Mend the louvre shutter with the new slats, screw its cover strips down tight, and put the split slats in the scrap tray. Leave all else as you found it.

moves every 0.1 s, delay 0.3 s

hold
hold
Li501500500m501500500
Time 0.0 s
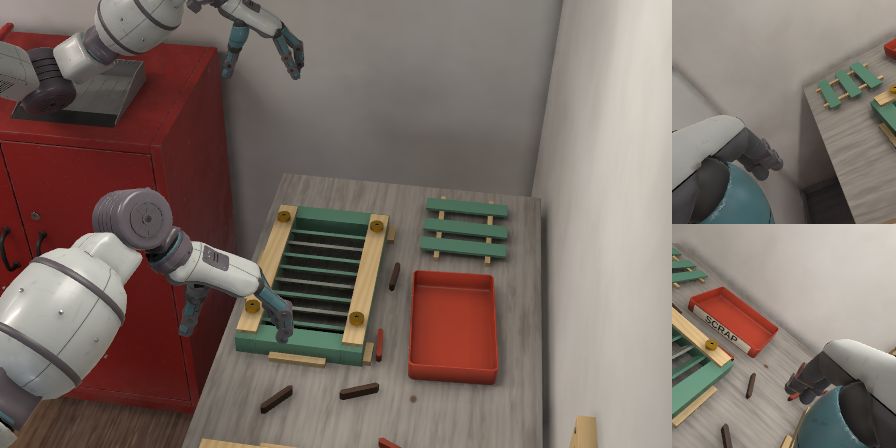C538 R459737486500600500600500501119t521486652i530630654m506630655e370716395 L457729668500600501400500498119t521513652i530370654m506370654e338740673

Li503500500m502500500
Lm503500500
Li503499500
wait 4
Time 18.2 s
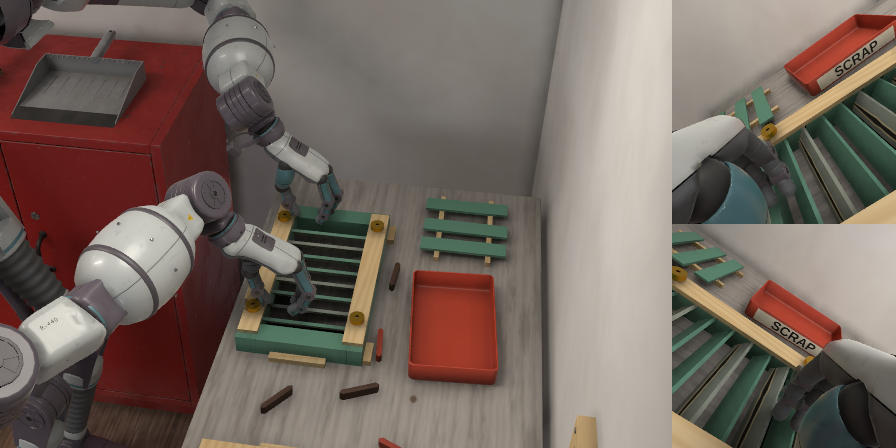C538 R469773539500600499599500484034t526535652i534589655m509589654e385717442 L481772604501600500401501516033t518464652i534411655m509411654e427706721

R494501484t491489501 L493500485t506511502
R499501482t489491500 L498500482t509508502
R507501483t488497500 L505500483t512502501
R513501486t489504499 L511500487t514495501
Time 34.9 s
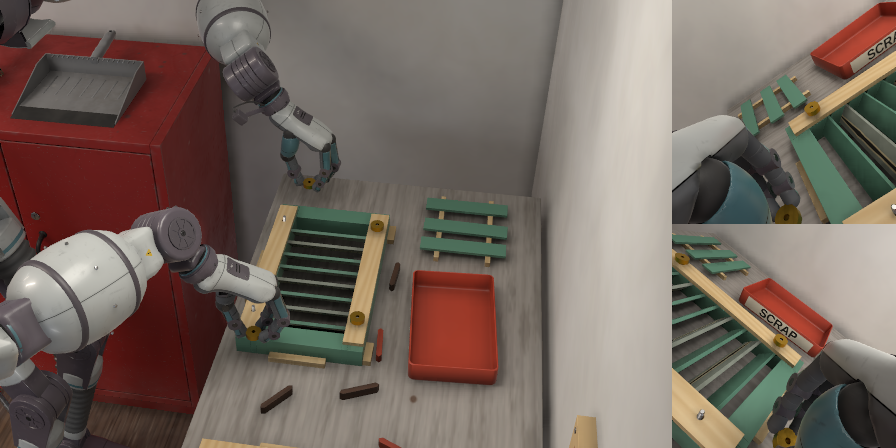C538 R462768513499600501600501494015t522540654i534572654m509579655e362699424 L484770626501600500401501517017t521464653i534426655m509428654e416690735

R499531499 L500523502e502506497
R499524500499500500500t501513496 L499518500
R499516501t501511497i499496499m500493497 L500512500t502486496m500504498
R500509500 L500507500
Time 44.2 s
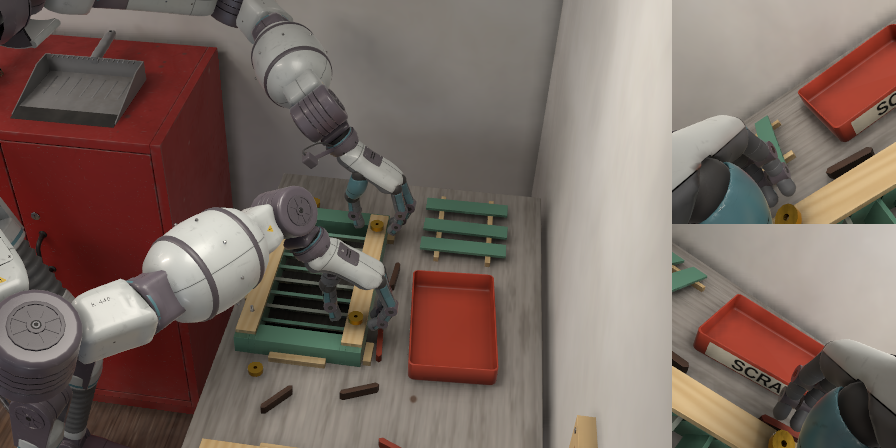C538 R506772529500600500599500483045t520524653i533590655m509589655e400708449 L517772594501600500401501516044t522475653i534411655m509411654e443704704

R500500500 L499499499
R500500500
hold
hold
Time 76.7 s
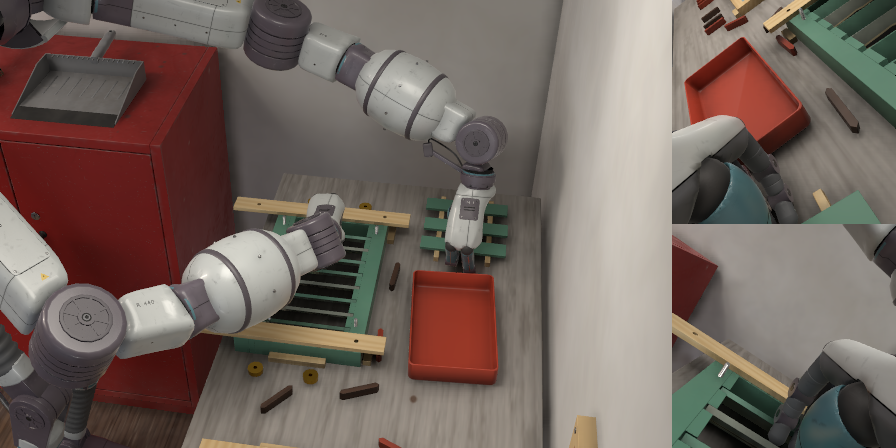C538 R492779587508592540516460590004t522535654i530559649m507558646e408721465 L556786582505597525516475595044t514512652i529449641m507447638e468696642

Ri500498498m500498498
hold
Rm500498498
Rt500501500i500497498m501497497
Ri500496498m501496497 Lt500499500
Ri500495497m500496496
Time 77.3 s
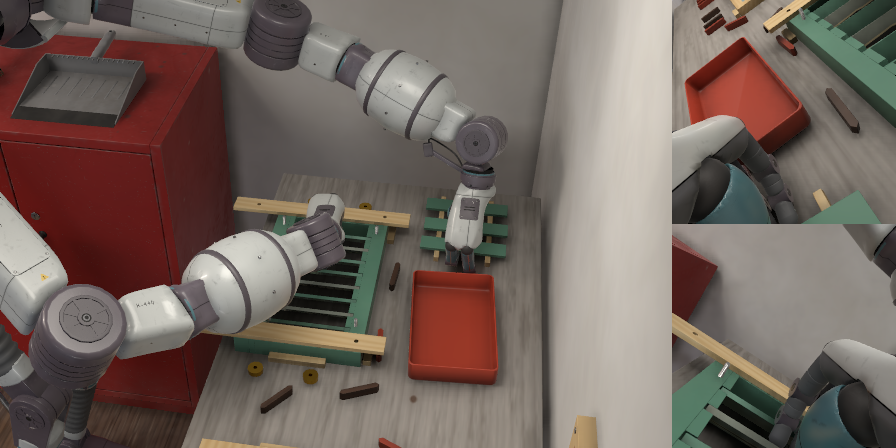C538 R492779588508591540516459590002t522534654i529556646m506556644e408721465 L556786582505597525516475595044t514512651i529449641m507447638e468696642

Ri500495497m499495496
hold
Lt500498500
Lt502489503
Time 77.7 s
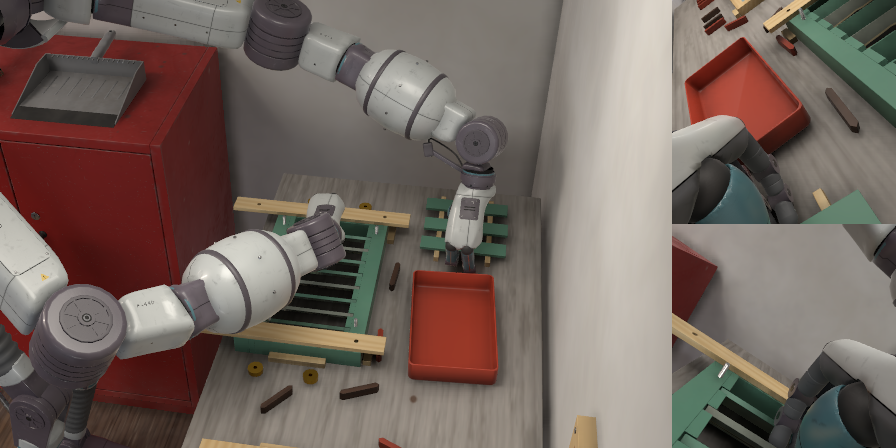C538 R492779588508591540516459590001t521532654i530553645m508555642e408721465 L556786582505597525516475595045t514513651i529449641m507447638e468696642

Lt503488503
hold
hold
hold
hold
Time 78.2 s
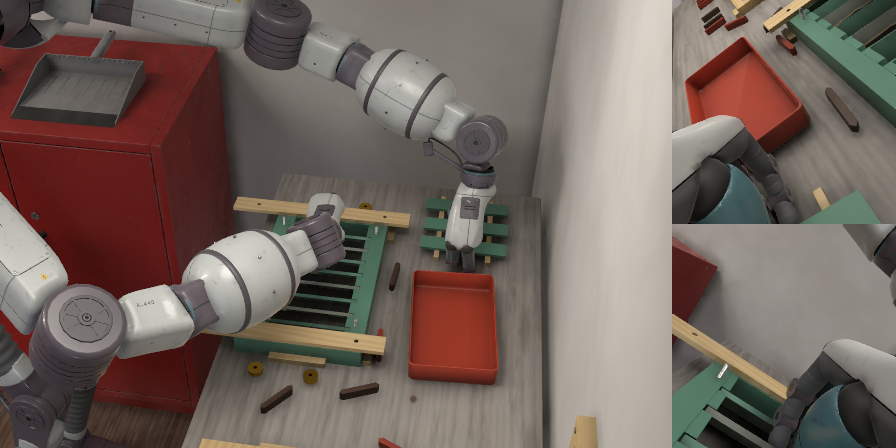C538 R492779588508591540516459590001t521532654i530553644m508554641e408721465 L556785582505597525516474595042t515510652i529449641m507447638e469695642

hold
hold
hold
hold
L500503499
L500502499t502491502
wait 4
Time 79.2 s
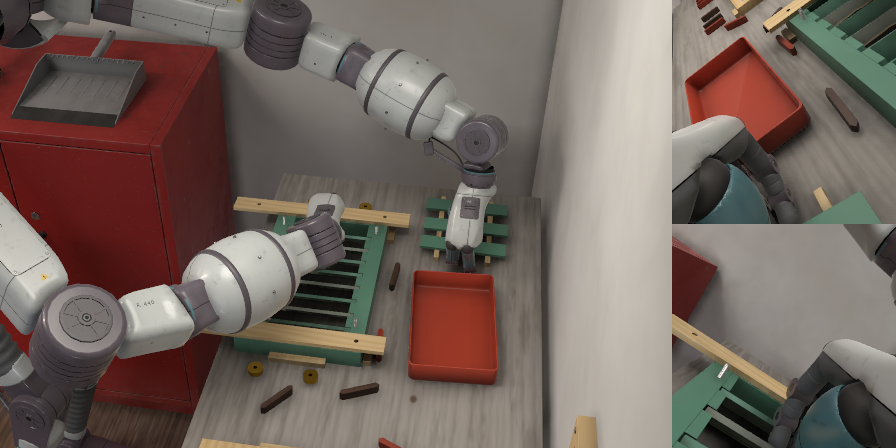C538 R492779588508591540516459590001t521532654i530553644m508554641e408721465 L556785582505597525516474595040t516509652i529449641m507447638e469695642

hold
Lt501494500i500501499
Lt502489501
Li500502499m500501500
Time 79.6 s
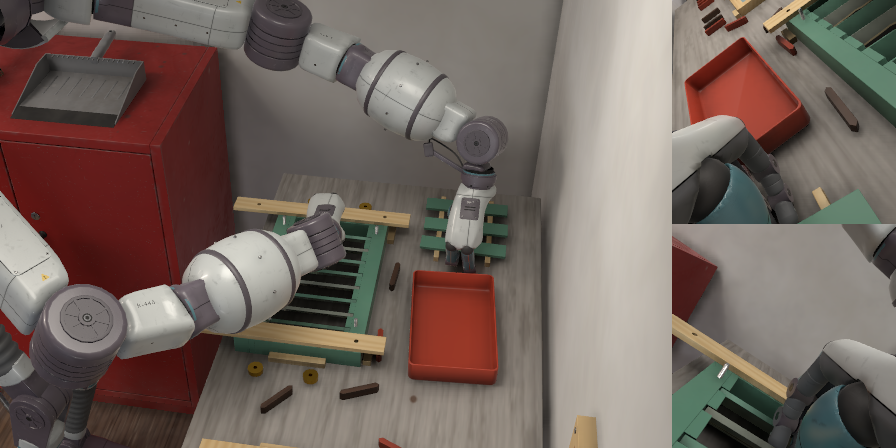C538 R492779588508591540516459590001t522532654i530553644m508554641e408721465 L556786582504597524516475596034t517502653i529449641m507447638e468696643

hold
Li499504498m501503499
Lm500503498
Li498505497
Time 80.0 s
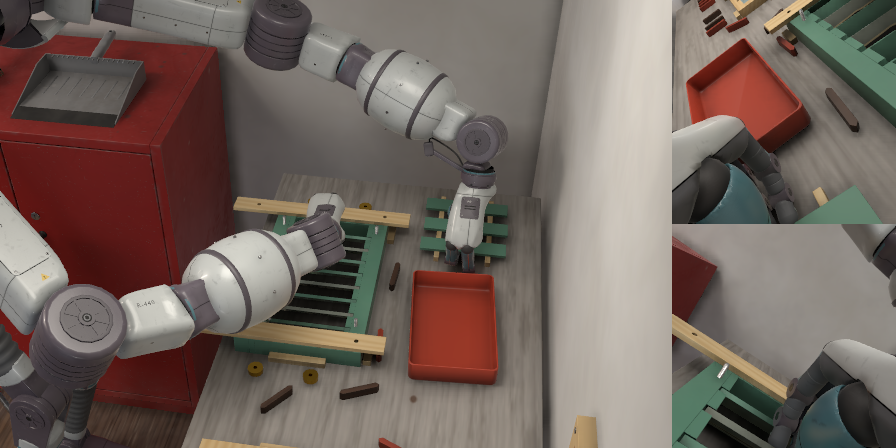C538 R492779588508591540516459590001t522532654i530553644m508554641e408721465 L556786582504597524516476596031t518499654i530448642m507447639e468696643

Li498505496m501504496
hold
hold
hold
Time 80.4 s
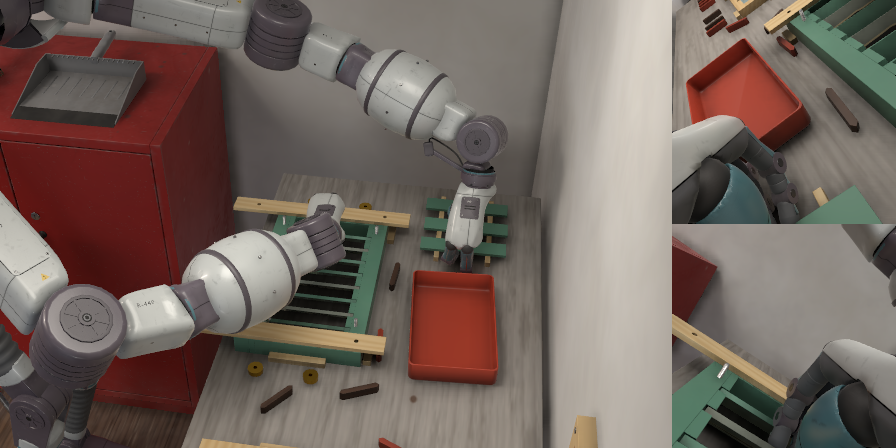C538 R492779588508591540516459590001t522532654i530553644m508554641e408721465 L556786582504597524516476596031t518500654i530450641m507448638e468696643

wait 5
R500501497 L500500500
R500499496502500500500 L500499500
R499497494 L500497500
R499495492502500500500 L500495499
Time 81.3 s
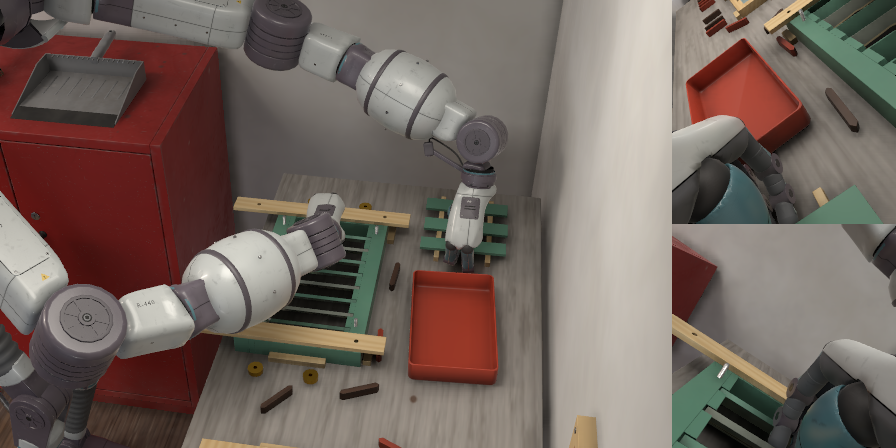C538 R492779588508591540516459590001t522532654i530553644m508554641e408721465 L556786582504597524516476596031t518501653i529451640m507449637e468696643

R499493490503500500500 L500492499
R498492490503500500500 L500492500
R498491489503500500500i500502502m500499499 L500491500
R498490489i500503502 L500490500
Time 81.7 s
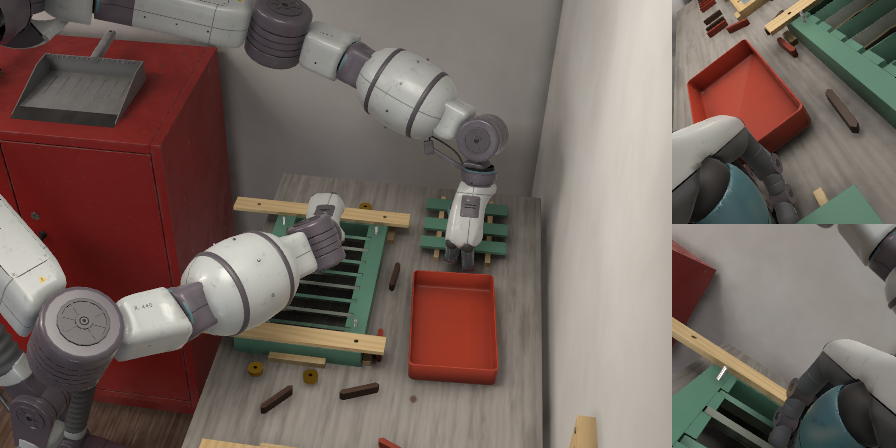C538 R492777587508590542516457589001t522532654i530553644m508554642e406722464 L556784582504597524516476596031t519501653i529451640m507449637e469695644

R498488488501500500500i500505503 L500488500
R498484487t500502500i500503501m499498498e496490488 L500487500
R498482489i500501500e497488489 L500486500
R498481492i499498499e499488491 L500485499
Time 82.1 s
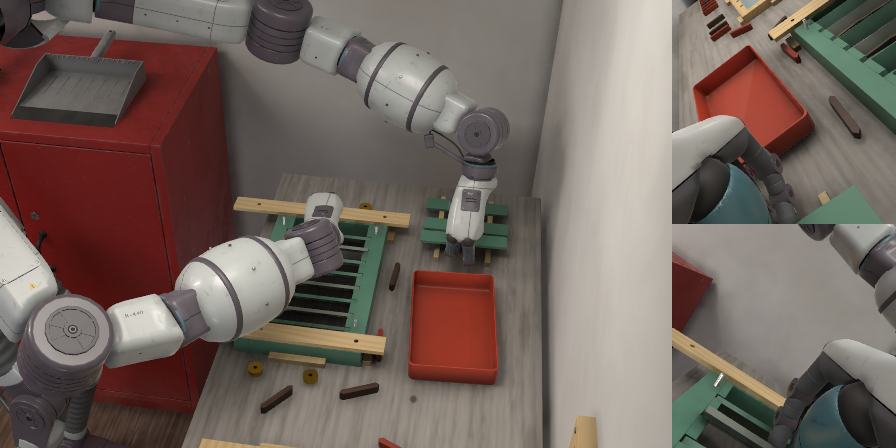C538 R491774583508589545515454588003t522532654i530556646m508556642e404722461 L556780582504597524516476596031t519501653i529451640m507449637e469693646

R499484496e500491493 L500484500
R500487498 L500486501
R500493500i500497498 L500492501
hold
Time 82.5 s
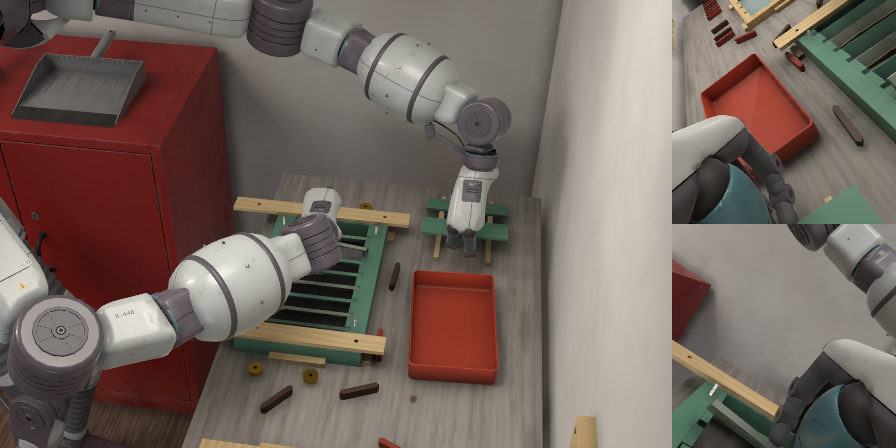C538 R490766579508589545516454588003t522533654i530557647m507555641e403717456 L556774582505597524516476596031t519501653i529451640m507449637e470690648

Ri500497498 L500500499
Ri500497498
hold
hold
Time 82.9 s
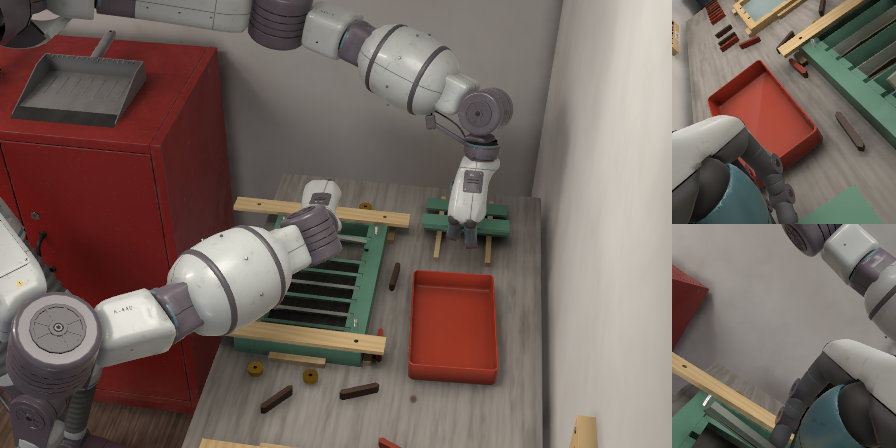C538 R490764579508589545515454588002t521532655i529555646m507555641e403716456 L556771582504597524516476596031t519501653i529451640m507449637e470689649

R502500490 L494493500498500500500
R504500479 L486486499495500501500e498493526
R506500464499500500500 L471485499490500501500
R507500456498500500500e488494486 L456489497485501502500
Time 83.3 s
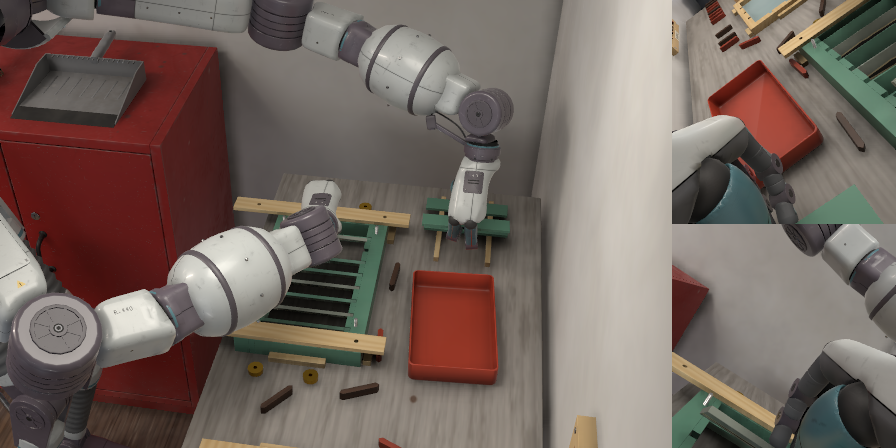C538 R490764579508589545515454588002t521532655i529554645m507555641e403716456 L556771582504597524516476596031t519501653i529451640m507449637e470688650

R509501447e488492484 L445493498481501503500
R511500444498500501500e488491485 L441492497478502504500
R511500445498500501500e490493488 L439493496477502504500
R510501450498500500500e492493490 L439494495477502504500
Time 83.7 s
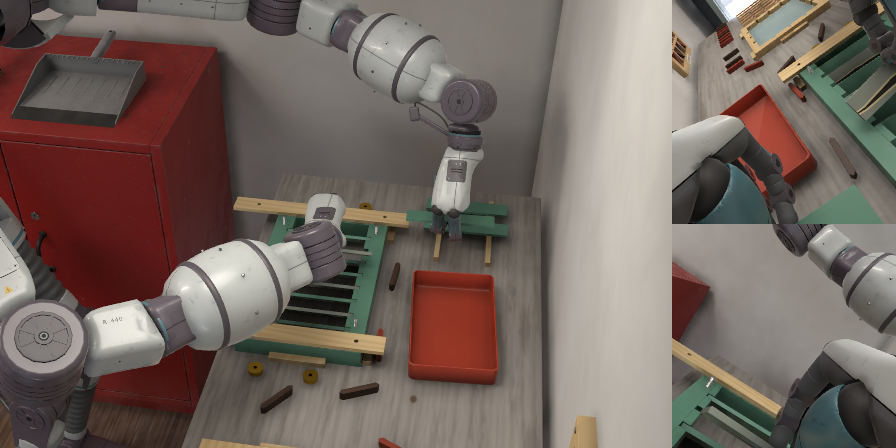C538 R493764563508590544515456588002t521532655i529554645m507555641e398714450 L543766580503600509517490598031t519501653i529451640m507449637e464690672

R507501461498500500500 L438495496478501504500
R505500473 L439495496478501504500e464527543
R502500488 L440495496478502504500e464527538
L444497497479502504500e465527532
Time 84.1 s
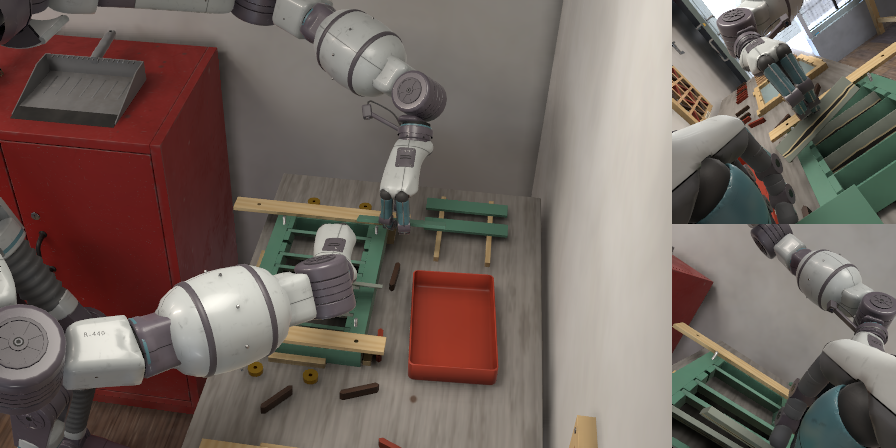C538 R497764542508590542516457589002t521532655i529554645m507555641e394712446 L519763577500598479520520596031t519501653i529451640m508449637e452699695

R500501500 L453505500482501504500e468527524
L466512503486501503500
L481519506491501502500
L493521508
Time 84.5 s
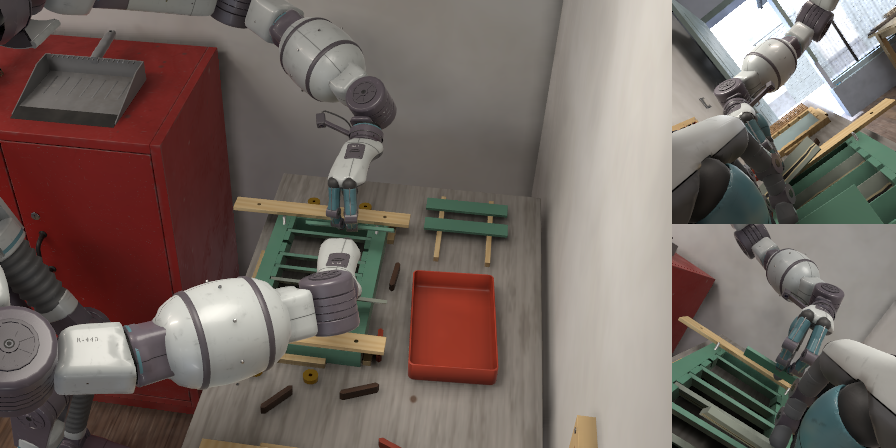C538 R498764537508591541516458589002t521532655i529554645m507555641e393712445 L495761574495588453520547586031t519501653i529451640m508449637e438708708

L500514506
R501500500
hold
hold
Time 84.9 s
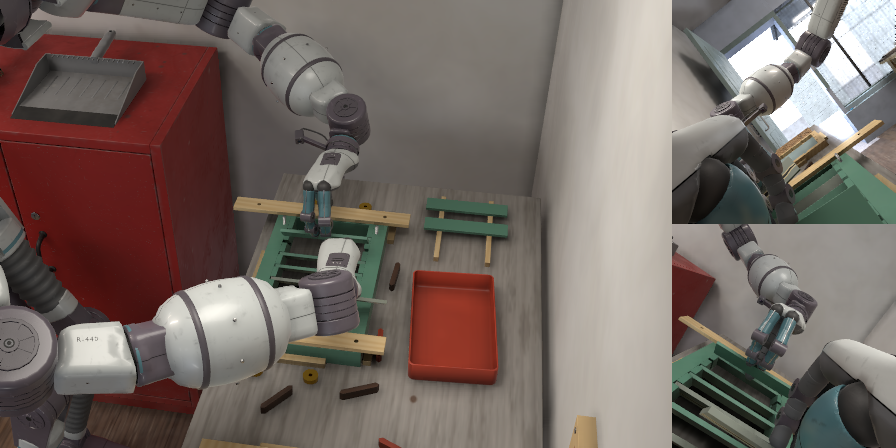C538 R498764537508591541516458590002t521532655i529554645m507555641e393711445 L488767576493583444520556580031t519501653i529451640m508449637e432715711

hold
hold
R506498500498504502500 L499503499502499498500
R513496500495509503500 L499506498504499497500
R523493500492515504500 L499507499503499497500
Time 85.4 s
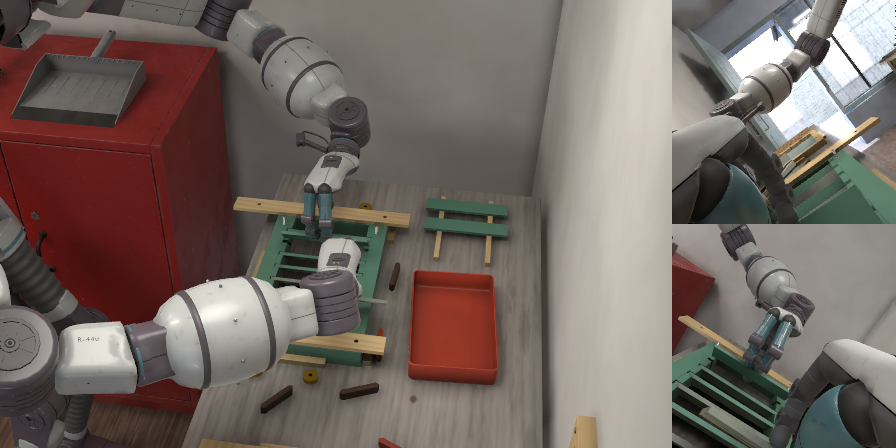C538 R498764537508591541516458590002t521532655i529554645m507555641e393711445 L488768576493583444520556580031t519501653i529451640m508449637e432715710

R530493499490519505500 L500506500
R536493499490523506500e521466501 L498505501
R539493500490526506500 L496502502
R540494499491528505500 L497502502501499501500
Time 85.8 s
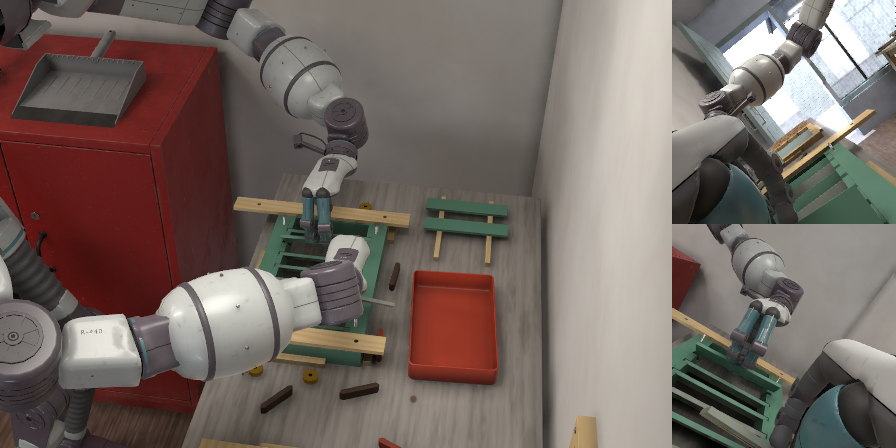C538 R505762536508594533531466589002t521532655i529554645m507555641e398705445 L488770576496585447521552583031t519501653i529451640m508449637e432715711

R540495499491528504500 L499502501501499502500
R540497498492528503500 L501502499501500503500
R541497498494529502500e529469520 L501502499500500503500
R541500498495529501500e527478523 L501503499500501502500m499498503
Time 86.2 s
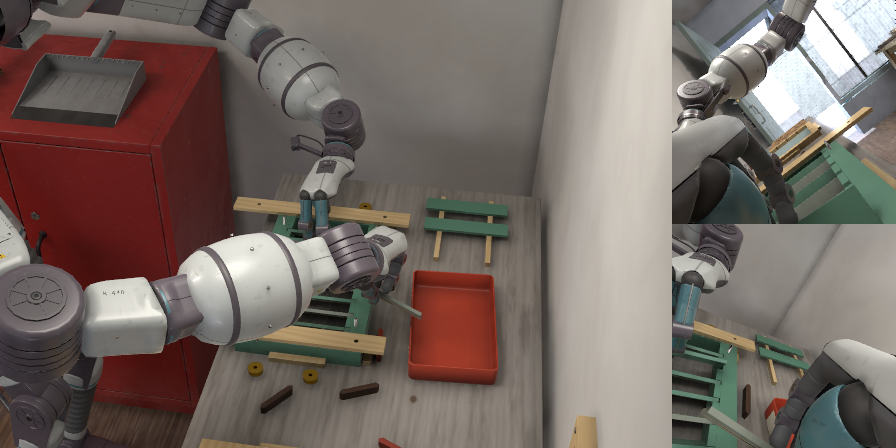C538 R520761535508598517563482575002t521532655i529554645m507555641e408690448 L487771576496585448520552583031t518501653i529451640m508449637e432715711

R541501498496529500500e526489526 L501503498m499497503
R540503498497529499500e524501528 L501504499m499496504
R540504497498530498500e522508530 L501504501m499498501e501498500
R539505497498529497500e520511531 L501503501m500501499
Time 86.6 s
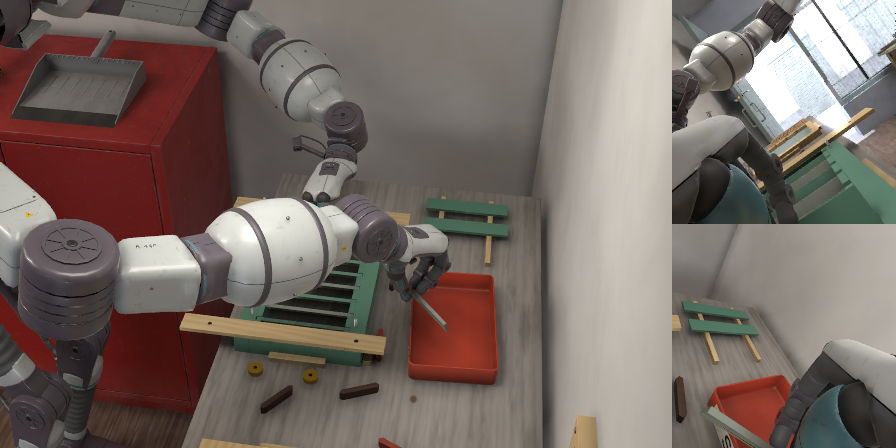C538 R537760534508599506588490546002t521532655i529554645m507555641e419681457 L487772576493585448519552583031t518501653i529451640m507448638e433715710

R535509497499526496500e519514532
R527518498499521497500e515517529
R520524498499515497500e511519525
R510531499499509498500e506521519
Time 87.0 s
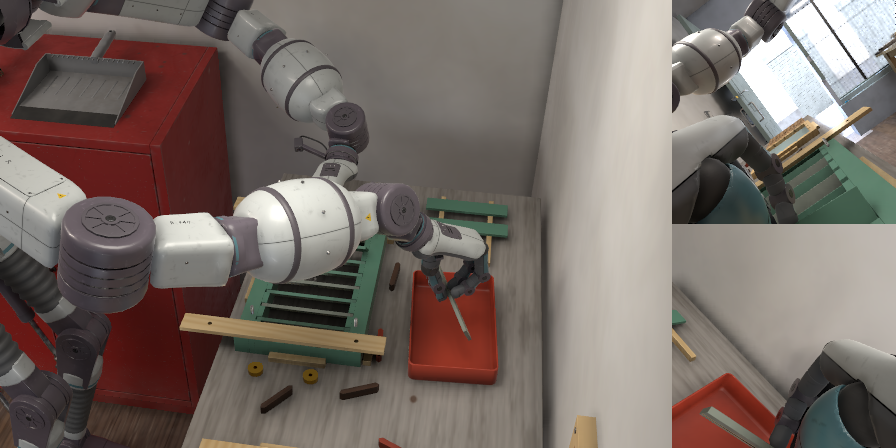C538 R552762533511599501599489508002t521532655i529554645m507555641e427685470 L488773576493585448519552583032t518500653i529451639m507446639e433715710

R504533499e501520513
R501527500e500515509
R500521499e500511506
R500510500
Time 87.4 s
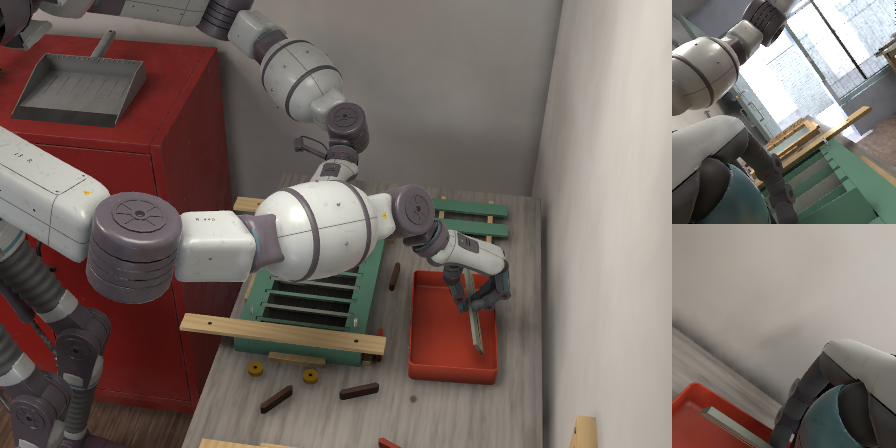C538 R559772532513599498599487490002t521532655i529554645m507555641e430693478 L488773576493585448519552583031t518500653i529451639m507447639e433714710

hold
Ri500503502
Ri500504503
Ri501505503
